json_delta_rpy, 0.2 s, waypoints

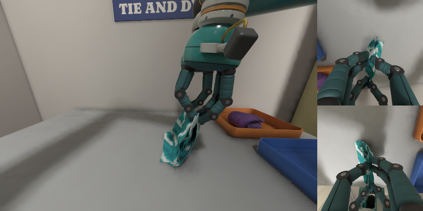R 496 -53 127, -8 11 -99, -3 -99 -10, 0, tips 0 -7 145, 12 6 146, -12 5 147. L 406 -48 128, 9 10 -99, 2 99 10, 0, tips 0 8 145, 12 -10 147, -12 -7 147. Base. Head 6 17. Camera 195 9 208, 95 10 -29, 10 -99 0

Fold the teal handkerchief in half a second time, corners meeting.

{"right": {"position": {"x": 2.5, "y": 7.0, "z": -1.2}, "rotation": {"roll": -0.7, "pitch": -0.1, "yaw": 0.0}, "thumb": {"thumb_x": 0.0, "thumb_y": 14.7, "thumb_z": -7.8}, "index": {"index_x": 0.0, "index_y": -11.0, "index_z": -5.2}, "middle": {"middle_x": 0.0, "middle_y": -13.4, "middle_z": -6.1}}, "left": {"position": {"x": 2.1, "y": 6.9, "z": -1.4}, "rotation": {"roll": -0.8, "pitch": -0.1, "yaw": 0.0}, "thumb": {"thumb_x": 0.0, "thumb_y": -16.2, "thumb_z": -8.1}, "index": {"index_x": 0.0, "index_y": 12.1, "index_z": -5.0}, "middle": {"middle_x": 0.0, "middle_y": 14.3, "middle_z": -6.4}}, "base": {"forward": -0.1, "left": -0.1, "turn_left": 0.0}}
